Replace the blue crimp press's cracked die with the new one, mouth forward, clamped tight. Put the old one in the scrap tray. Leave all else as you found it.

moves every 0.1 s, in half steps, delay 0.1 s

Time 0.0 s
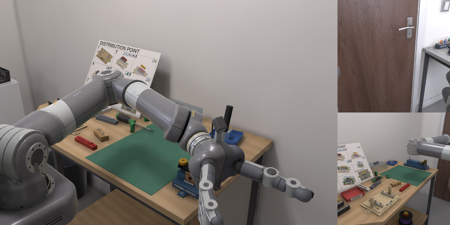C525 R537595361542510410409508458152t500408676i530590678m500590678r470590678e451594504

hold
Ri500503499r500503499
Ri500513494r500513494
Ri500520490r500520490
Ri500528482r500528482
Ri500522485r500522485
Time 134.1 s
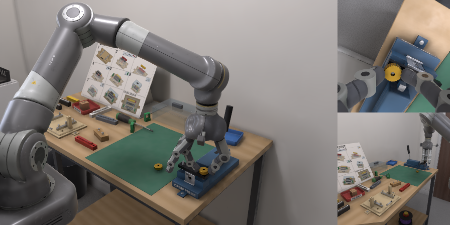C525 R525637454500600500404500528022t500475676i530594676m500520677r470594676e436542489

R500500500500460500500t500499500m500503500
R500500500498412501500t500497500m500504500
R499500498500390500500t500497500m500504500
R500500500500388500500e501434429
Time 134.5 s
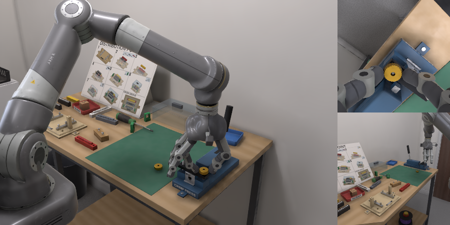C525 R525637454500600500400500494028t500473676i530594676m500524677r470594676e436539485

R500498500500390500500i500511494m500502500r500511494
R500498500500390500500i500517491m500502500r500517491
R500500500500390500500i500517491r500520488
R500500500500390500500i500516489r500516489
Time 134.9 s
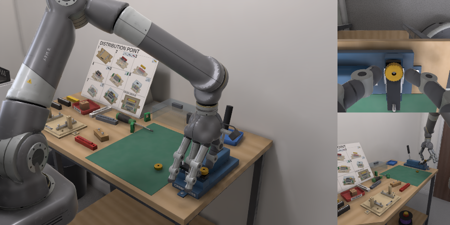C525 R525637454500600500431500427032t500471676i530603672m500526678r470603672e437526470

R500498500500390500500i500514490r500514489
R500498500500390500500i500511491r500510492
R500500500500390500500
R500500500500390500500i500504497r500503498
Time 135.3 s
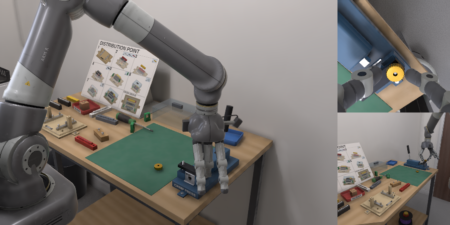C525 R525637454500600499521499402033t500471676i530622659m500527678r470622659e439519457

R499500498501392502500r500502499
R499498498501394502500
R500500500500396500500
R500500500500396500500
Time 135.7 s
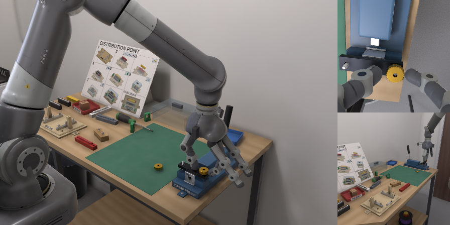C525 R525637454500600500587500451033t500471676i530625657m500527678r470625657e441516448

R500500500500396500500
R500500500500396500500
R500500500500396500500
R500500500501398502500
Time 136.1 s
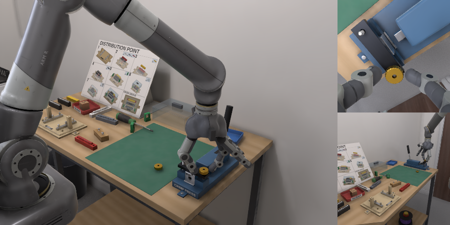C525 R525637454500600500595500530033t500471676i530625657m500527678r470624658e442514442

R500500500501400502500
R500500500500400500500
R500498500500400500500
R500500500500400500500
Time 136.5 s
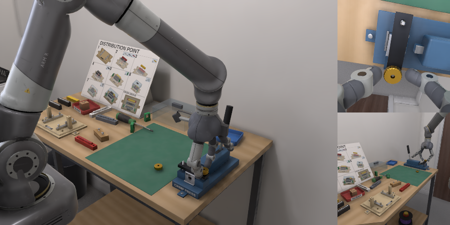C525 R525637454500600500546500589033t500471676i530625657m500527678r470624658e444514438

R502500499500400500500e502498490
R500500500500400500500
R500500500500400500500
R500500497500400500500
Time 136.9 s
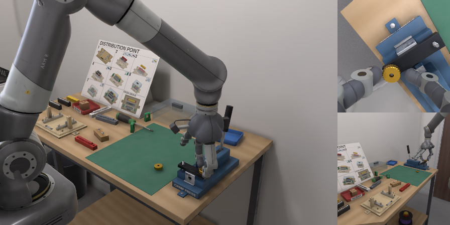C525 R525637454500600500470500595033t500471676i530625657m500527678r470624658e445513435

R500500500500402500500
R498500501500400500500
R500500500500400500500
R500500500500420500500t500505500m500496500
